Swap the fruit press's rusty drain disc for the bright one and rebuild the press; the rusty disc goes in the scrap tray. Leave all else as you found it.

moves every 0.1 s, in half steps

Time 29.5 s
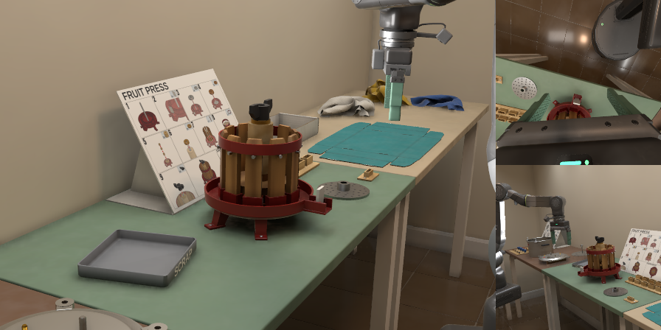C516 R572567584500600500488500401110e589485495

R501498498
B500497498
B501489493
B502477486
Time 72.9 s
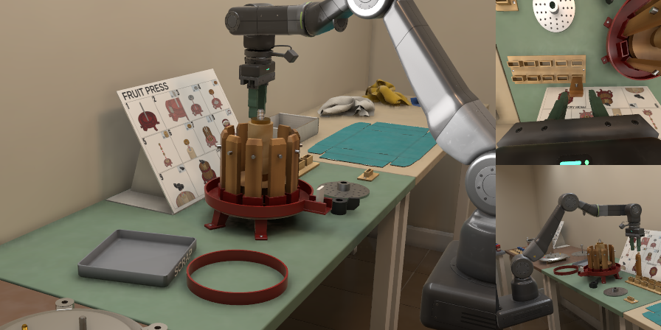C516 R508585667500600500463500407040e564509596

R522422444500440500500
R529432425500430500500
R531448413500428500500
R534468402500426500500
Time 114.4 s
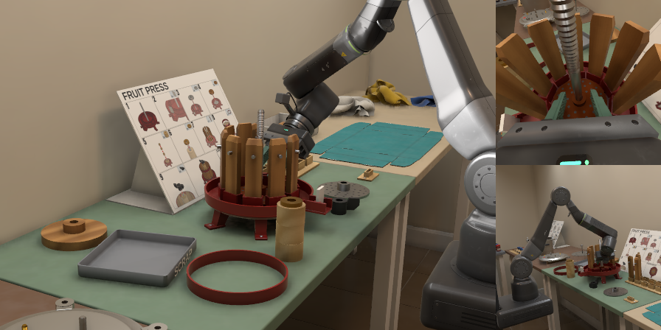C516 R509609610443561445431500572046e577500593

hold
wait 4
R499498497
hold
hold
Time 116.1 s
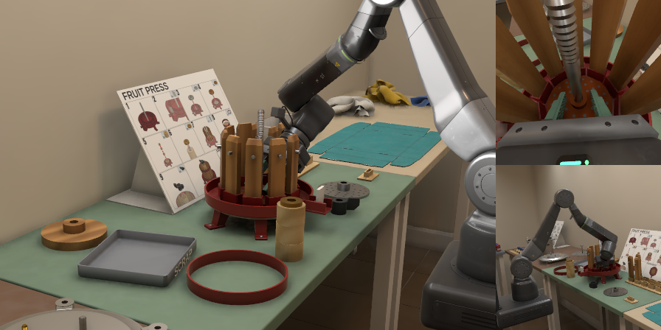C516 R507616608443561445431500572046e572503595

R501500498502500501460
R501500498500500500460
R501500498500500500464
hold
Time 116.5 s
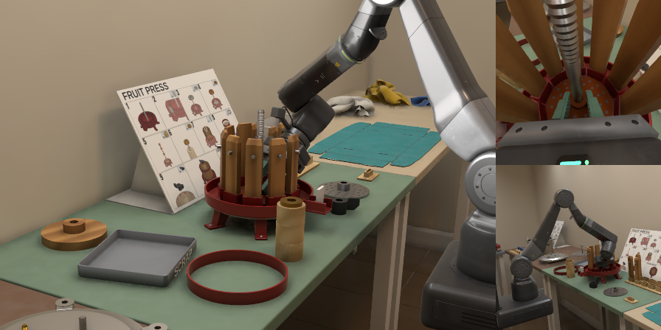C516 R507616608443561445431500572029e572503595

hold
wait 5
R501474498
R501448498
R503420499
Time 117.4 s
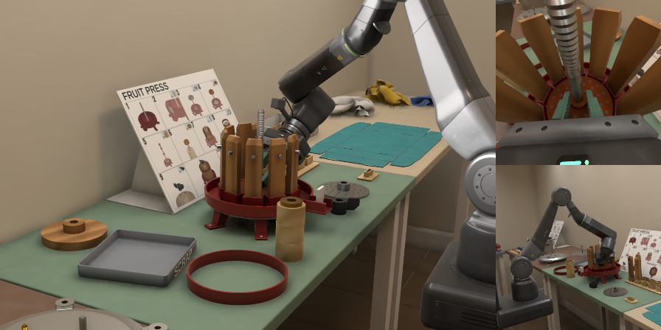C516 R506609608443562446431500572029e575500592

R503404499
R501398498
R500398500
R500396500
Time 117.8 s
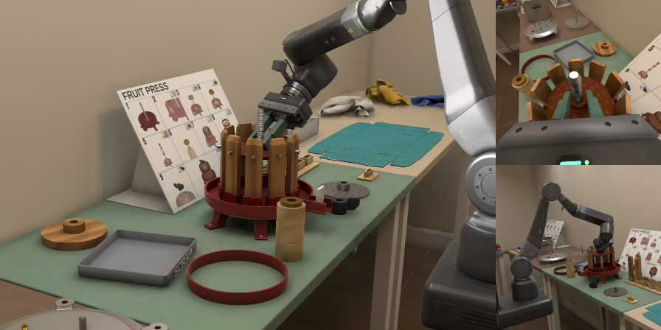C516 R506587608443562446431500572029e584492583

R503396499
R503398499
R501404498
R495420492
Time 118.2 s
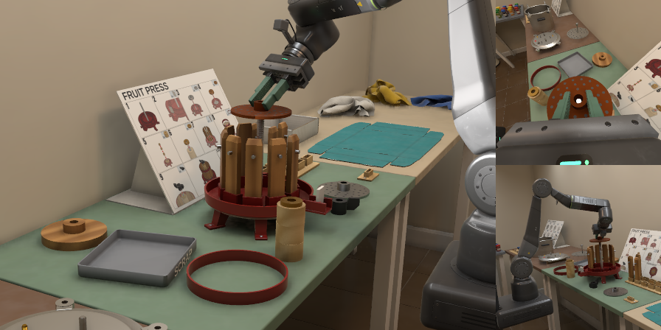C516 R506567608443562446431500572029e592487575

R485442482
R463468461500502500500
R443490441500504500500
R427512425
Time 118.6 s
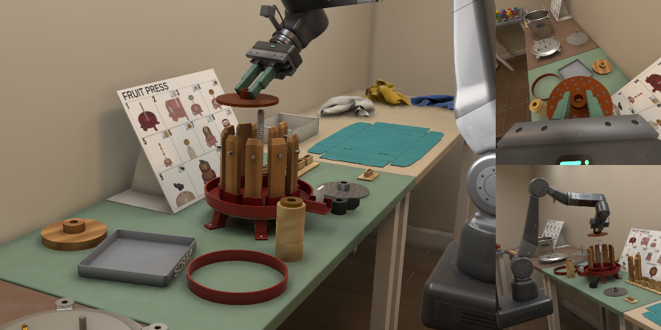C516 R497561598442562447432500573029e592486570

R422528416499504502500
R422548416
R429566419500504500500
R432578424500504500500
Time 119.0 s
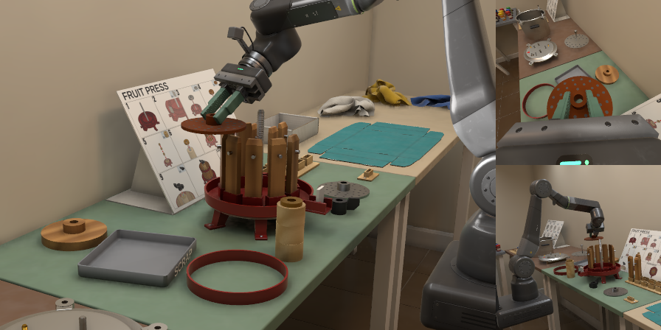C516 R480573581441562448434500575029e584488566

R435582426
R437582428500504500500
R439582429
R439584429499504502500
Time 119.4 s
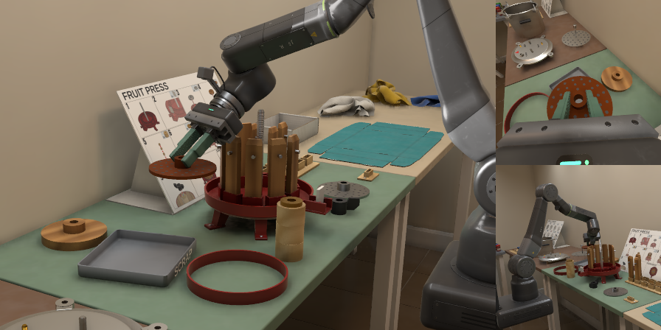C516 R466591565440562449435500576029e570493565

R437584428499504502500
R439582429500504500500
R443578435
R455570448500502500500
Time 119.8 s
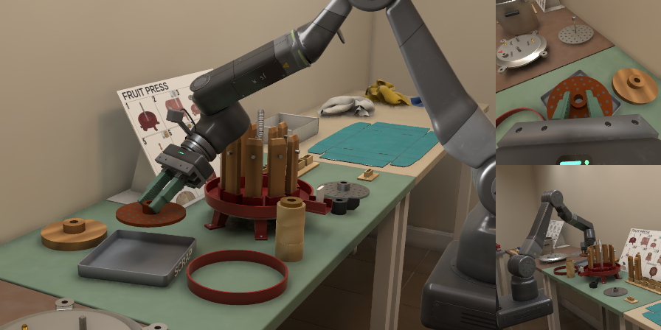C516 R453608550439562450437500578029e554503561

R470560466
R485546482501502503500
R496534494
R503520499
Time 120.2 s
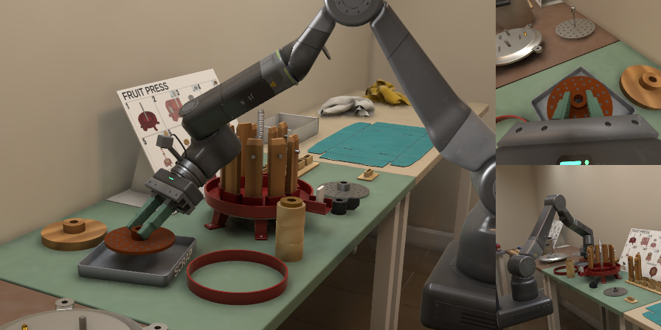C516 R450618546438562451438499578029e546509559

R501508503
R501500503
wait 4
R504496501
hold
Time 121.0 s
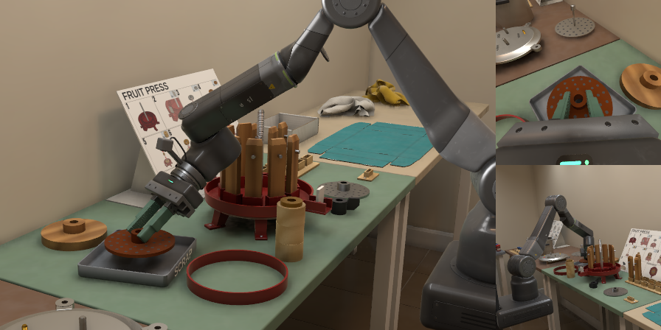C516 R450619547438562451438500578029e545510560

hold
hold
R502512501
R503526499
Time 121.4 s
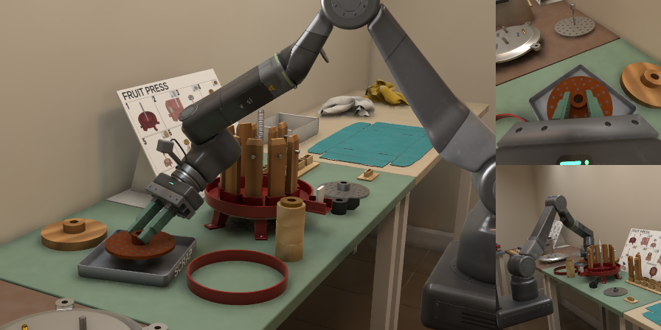C516 R450621547438562451438499578029e545511560

R503530499
R503526499498500499500
R503518499
R502512501500500500517
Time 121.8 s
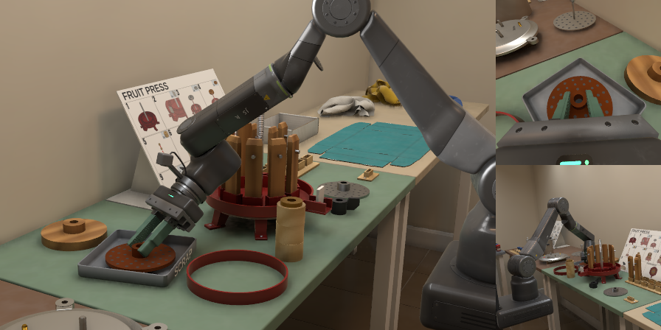C516 R450626546438561451438500578029e542514561

R502506501
hold
hold
hold
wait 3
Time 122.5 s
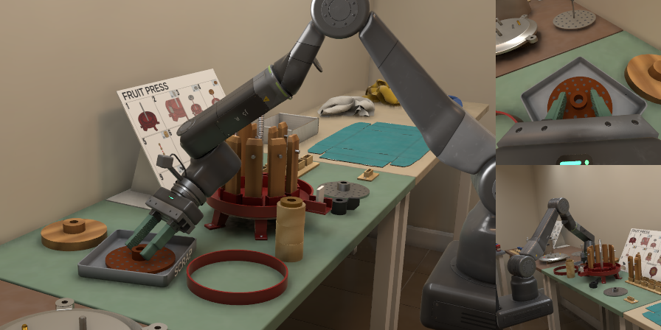C516 R450627546438562451438500578046e541515561

R509476505
R518452509
R540440508
R561442503
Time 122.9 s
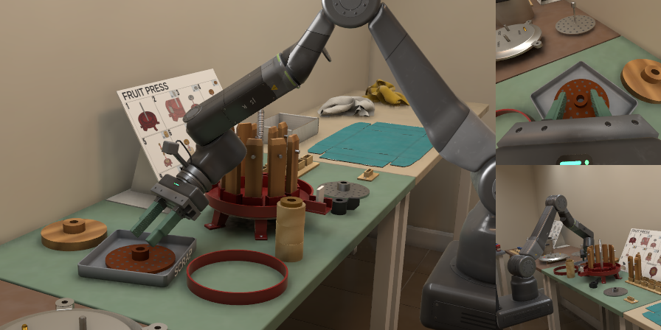C516 R454619548438562451438500578046e547509561

R586442497
R605444491
R617444489500498500500
R617446487
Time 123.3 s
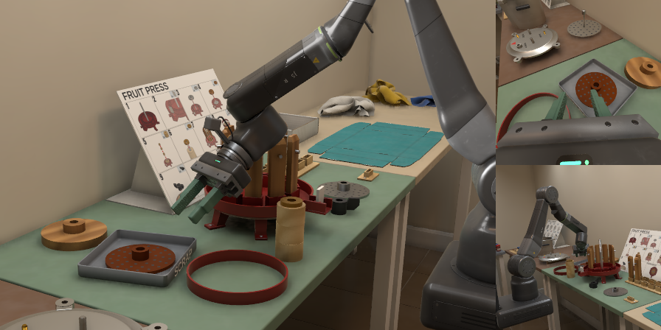C516 R475607546438561451438500578046e565495559

R618446492
R618448496
R620452509
R619460524
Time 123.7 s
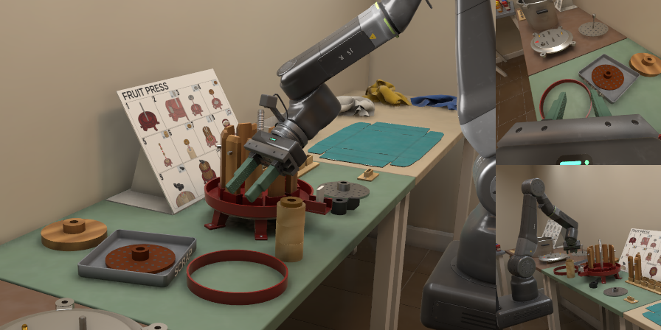C516 R500596546438561451438500578046e590484555

R613472545
R604482565500498500500
R592496587
R579508599501498498500
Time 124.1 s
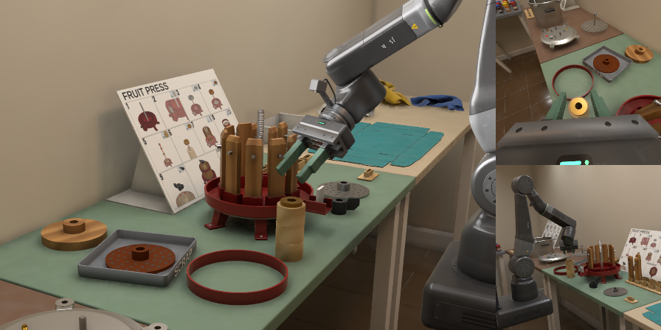C516 R523592560438561451437499578046e605481555

R565518609499498497500
R552522615
R548526620
R546528619
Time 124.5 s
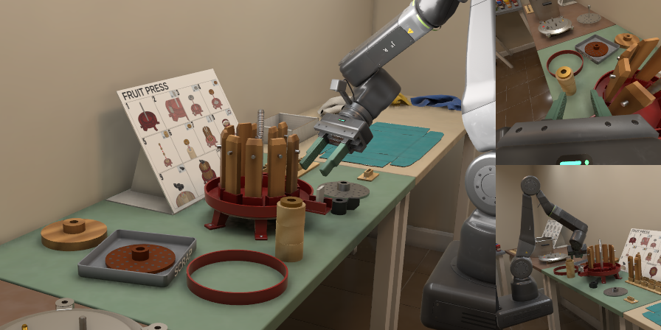C516 R535596584439561450436500577046e601483568

R546530619
R546530619502498501500
R548528620
R548528620
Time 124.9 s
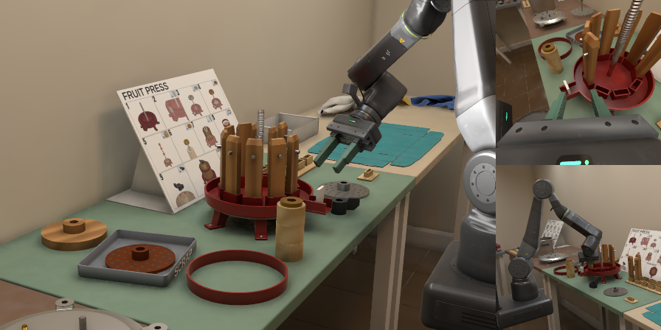C516 R545602609439561449436500577046e598489586

R546528619501500498500
R547530617
R547530617
R547528617
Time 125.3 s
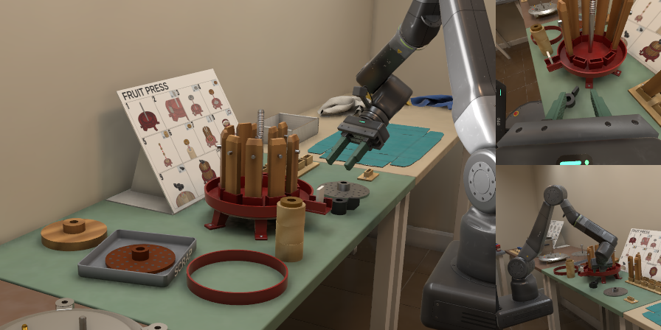C516 R555608634440561449436500576046e599499605

R546526614
R543528605500498500500
R531532579
R517536553
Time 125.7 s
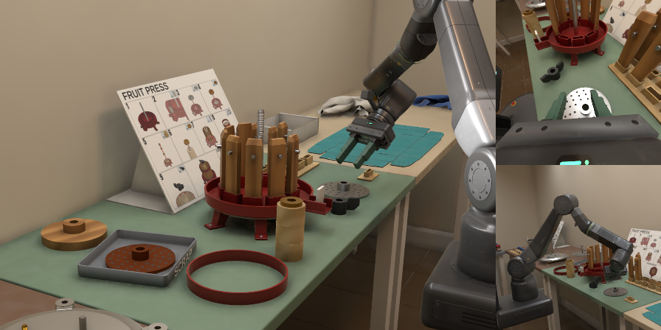C516 R563614656440561448435501576046e602511621

R504536523
R497532503
R495520496
R497508497
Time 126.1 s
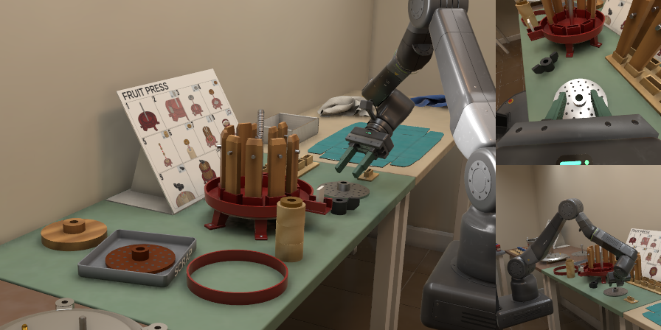C516 R563621659440561448435500576046e601516626

hold
R501500498
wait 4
R499498496
hold
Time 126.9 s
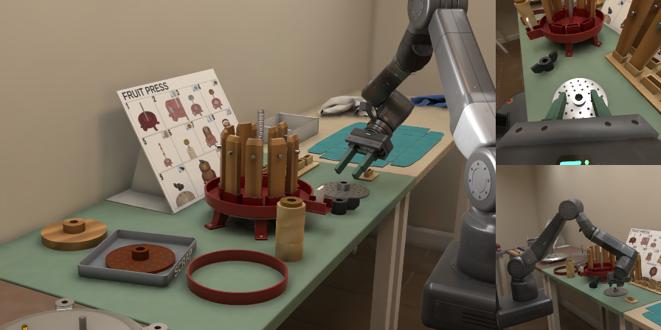C516 R563621659440561448435500576046e601516626

R499498496
hold
hold
hold
R496514494
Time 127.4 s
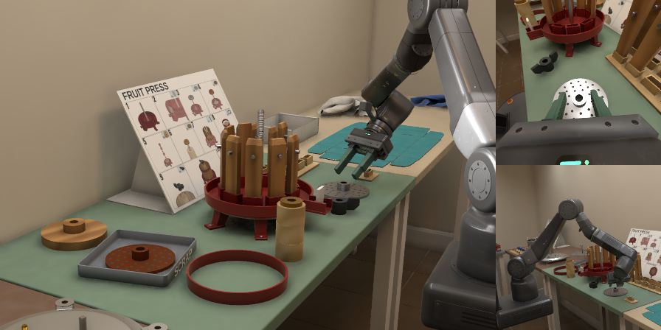C516 R563621659440561448435500576046e601516626

R491528490
R491532488
R493526491502500501500
R496514494
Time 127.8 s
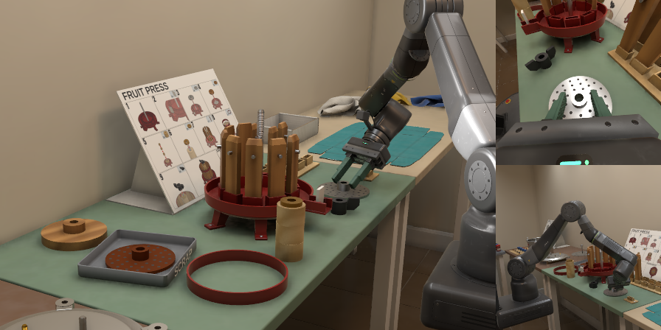C516 R561628657440561448435500576046e599519628

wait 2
R501498498500500500460
R501500498500500500460
R501500498500500500460
hold
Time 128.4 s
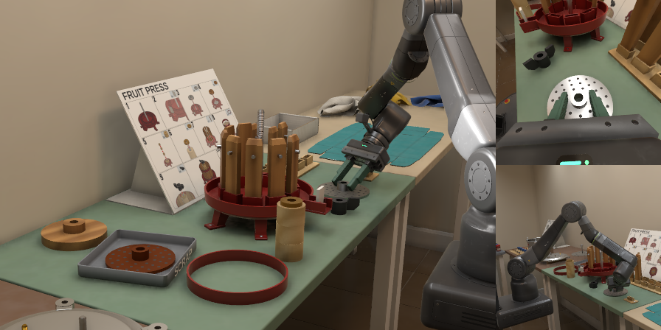C516 R561629657440561448435500576029e599519628

R501498498500500500470
hold
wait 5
R499474496
R496450494
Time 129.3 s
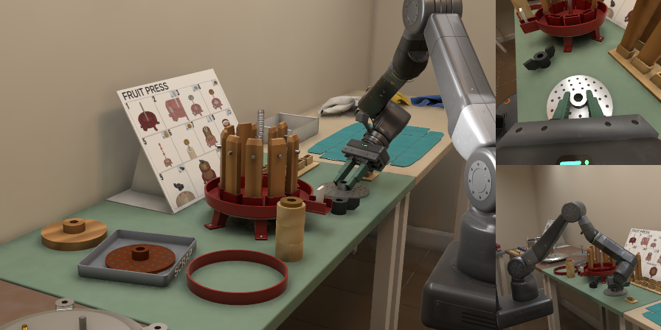C516 R561627657440561448435500576029e599518627

R483432481
R467422469
R452410455500498500500
R443402447
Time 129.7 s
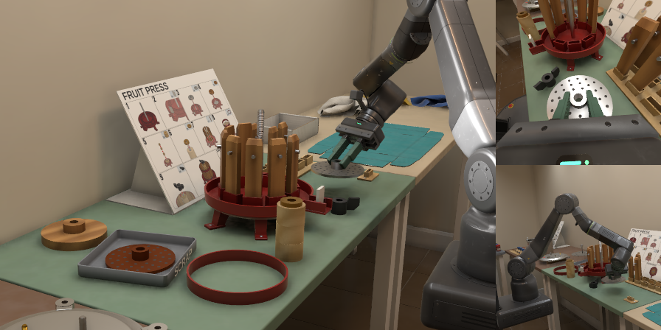C516 R554611651440562448435500576029e598507616

R438400441500498500500
R436398441
R436398441499498502500
R438398441499496502500
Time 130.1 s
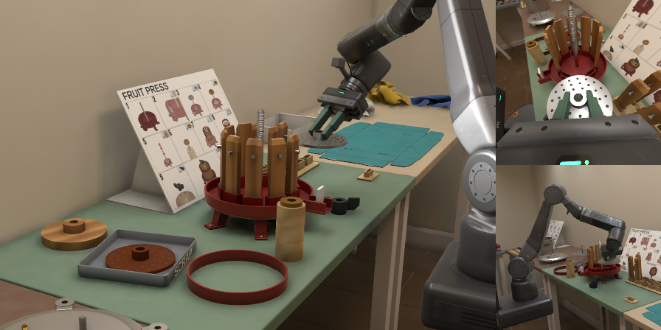C516 R541589639441562448434500575029e596495598

R438400443
R436400443
R433404438500498500500
R429412432
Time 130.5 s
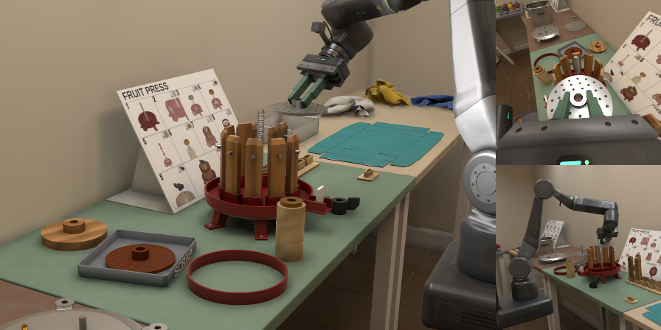C516 R527569626442562447432500574029e597488582

R422432427499498502500
R421456425499498502500
R433484438
R451504453
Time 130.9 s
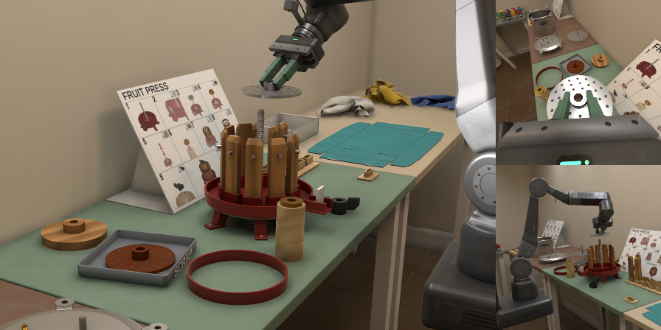C516 R510559611443562446431500573029e595486573

R473522473
R491528490
R500522500
R503510499
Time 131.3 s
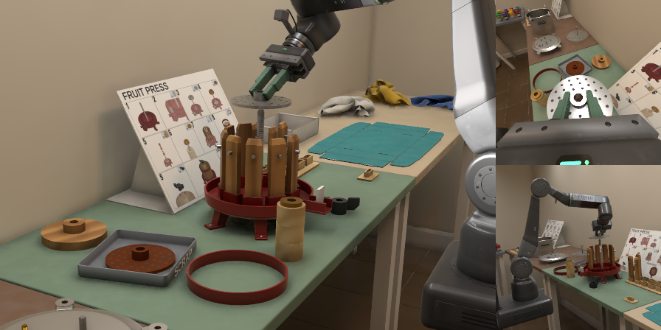C516 R507564608443561446431500573029e593486573

hold
hold
hold
hold
R503506499
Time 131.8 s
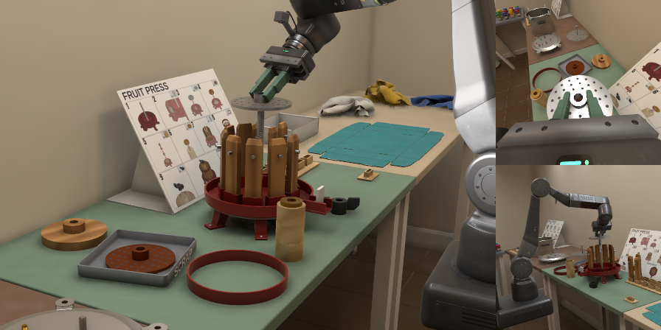C516 R507564608443562446431500573029e593486573

R503514499
R503520499
R502520501
R503526499
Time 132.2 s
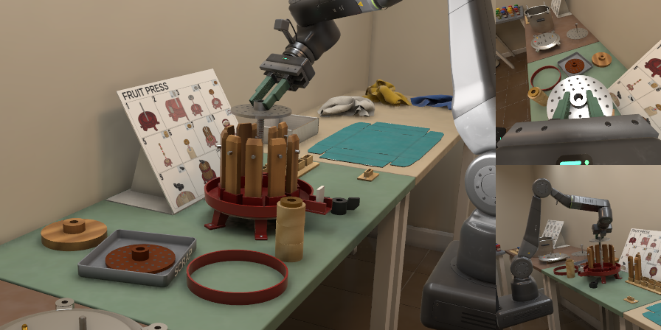C516 R507569608443561446431500573029e592487575

R501534498
R501552498
R501568498
R503580499
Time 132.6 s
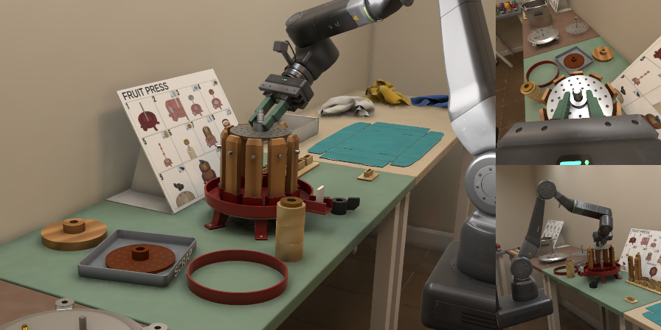C516 R507582608443561446431500573029e588489579

R503584499
R503588499
R503586499
R503582499
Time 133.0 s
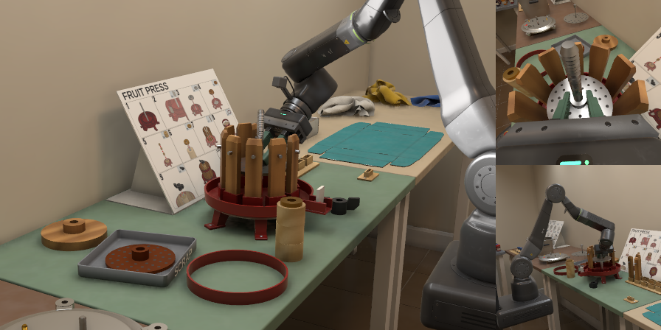C516 R507601608443561446431500573029e580495587

R503576499
R501562498
R501544498
R503526497
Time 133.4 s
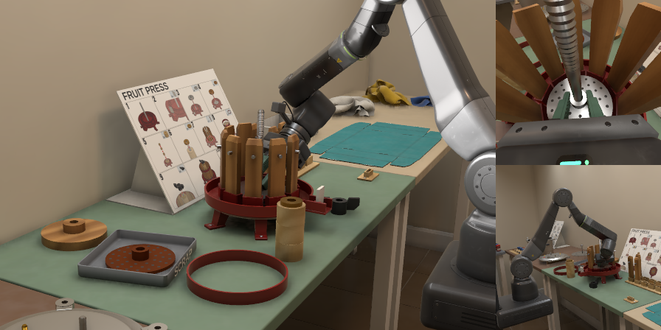C516 R507614608443561446431500573029e574502594

R503516497500498500517
R501508498
hold
hold
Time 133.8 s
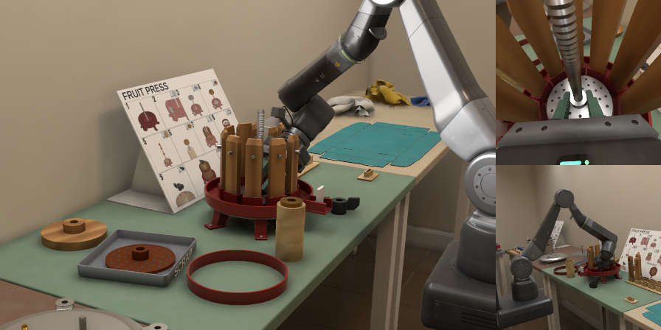C516 R507616608443561445431500572033e572503595

hold
hold
hold
R501500498
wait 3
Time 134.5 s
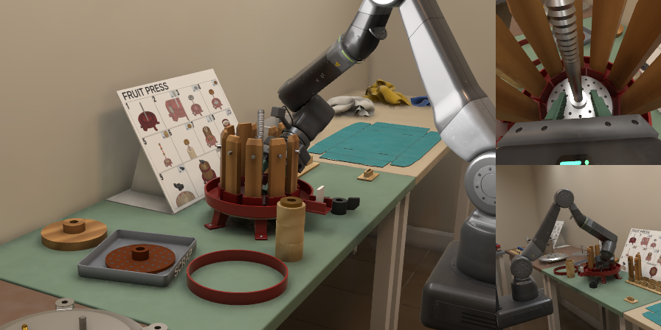C516 R507616608443561445431500572046e572503595

R507476505
R514452509502500501512
R516428510502502501500
R510412508
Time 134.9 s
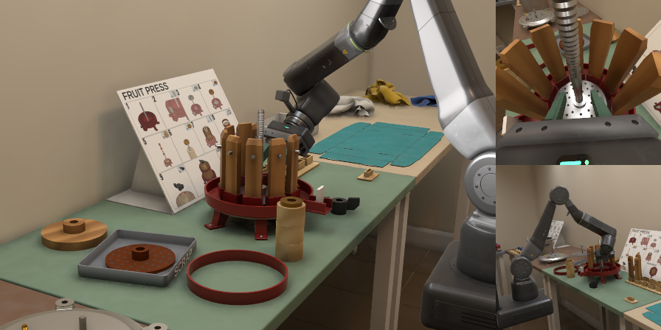C516 R509604610443562446431500573046e578498591

R500394500500504500500
R489382490500508500500
R478376484500510500500
R471380481500508500500
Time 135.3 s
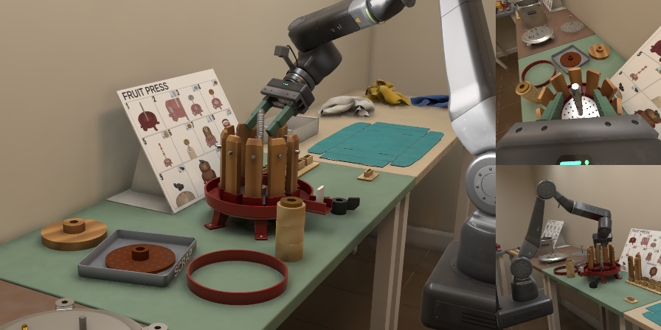C516 R506579608440562450436500577058e588489579

R454394475500510500500
R434416470499512502500
R413454464499512502500
R397492461500512500500
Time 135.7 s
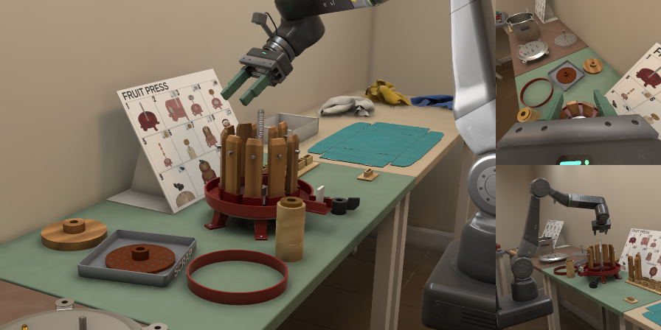C516 R490565601436562455442500582058e590486570

R393530461500512500500
R394552464499510502500
R397566467499510502500
R401570468500510500500
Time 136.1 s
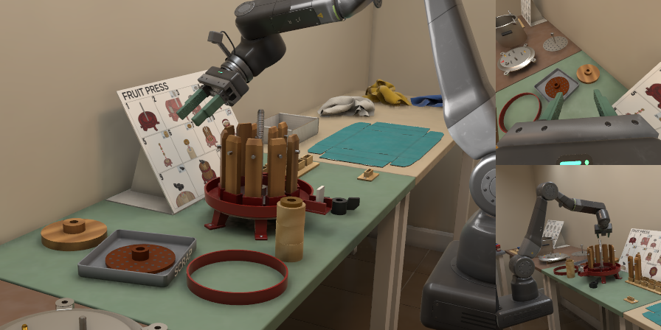C516 R467576594433562459448500586058e576492571

R403572467502508501500
R402572466501508503500
R402572466499510502500
R403572469500510500500
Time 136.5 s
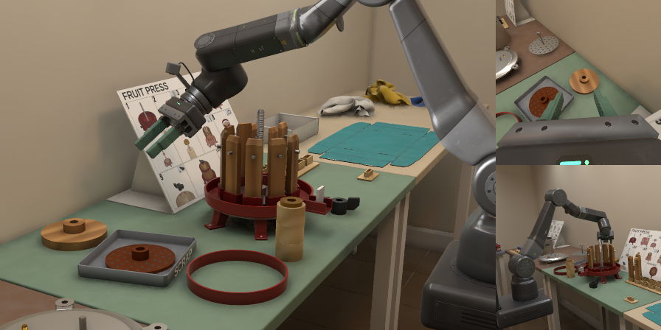C516 R446591586430562463454500589058e559501571

R403572469502508501500
R403572469502508501500
R407570469500508500500
R417566472499508502500
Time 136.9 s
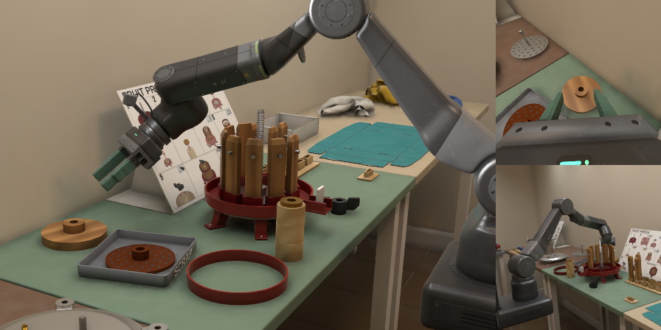C516 R425606579429562467459501591058e542516569

R437560479501506503500
R458552487502504501500
R475542493
R487532495
